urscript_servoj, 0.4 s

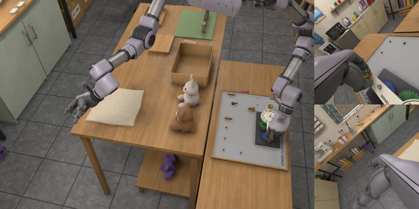R joints 48 -1 53 140 68 -34, 774 -276 354, 87 -8 -49, -31 -86 -40, 96, tips 15 -12 123, 26 105 124, 5 106 125, -16 106 122, -40 102 103. L joints -44 33 101 17 -17 16, 228 435 91, 4 -1 -100, -100 3 -4, 18, tips 16 -30 124, 22 -63 126, 5 -63 126, -12 -42 56, -28 -40 51. Torso joints 675. Base. Camera 1211 526 1305, -53 -41 -74, -56 83 -6
servoj([0.8392, -0.0227, 0.9246, 2.4376, 1.1954, -0.5970]) # right
rq_move(0) # right
set_thumb([0.015, -0.012, 0.123]) # right
set_index([0.026, 0.105, 0.124]) # right
set_middle([0.005, 0.106, 0.125]) # right
set_ring([-0.016, 0.106, 0.122]) # right
set_little([-0.040, 0.102, 0.103]) # right
servoj([-0.7656, 0.5764, 1.7645, 0.2975, -0.2973, 0.2708]) # left
rq_move(208) # left
set_thumb([0.016, -0.030, 0.124]) # left
set_index([0.022, -0.063, 0.126]) # left
set_middle([0.005, -0.063, 0.126]) # left
set_ring([-0.012, -0.042, 0.056]) # left
set_little([-0.028, -0.040, 0.051]) # left
set_torso([0.675])
set_base([0.000, 0.000, 0.0000])

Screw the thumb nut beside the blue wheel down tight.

servoj([0.8385, -0.0229, 0.9258, 2.4374, 1.1959, -0.5975]) # right
servoj([-0.7335, 0.8144, 1.7718, 1.2946, -0.3986, -0.8274]) # left
rq_move(247) # left
set_thumb([0.016, -0.045, 0.120]) # left
set_index([0.021, -0.055, 0.123]) # left
set_middle([0.005, -0.055, 0.122]) # left
set_ring([-0.012, -0.043, 0.056]) # left
set_little([-0.028, -0.041, 0.050]) # left
